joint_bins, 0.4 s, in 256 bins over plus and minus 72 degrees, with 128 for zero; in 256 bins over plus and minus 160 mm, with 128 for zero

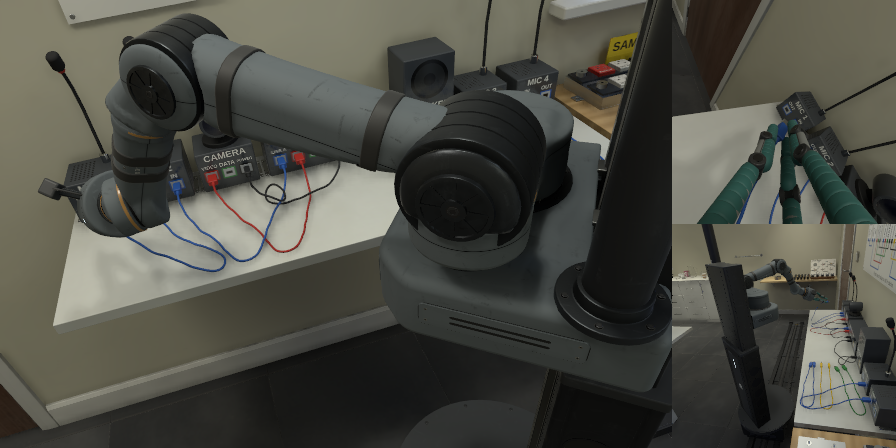R joints -88 88 70 80 44 -43 84, 737 52 888, 83 -34 -45, 42 -18 89, 19. Torso joints 766. Base. Camera 0 520 1389, 38 -68 -63, -91 -40 -11

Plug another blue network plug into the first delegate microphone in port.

157 85 144 104 191 113 103 17 128 128 128 128
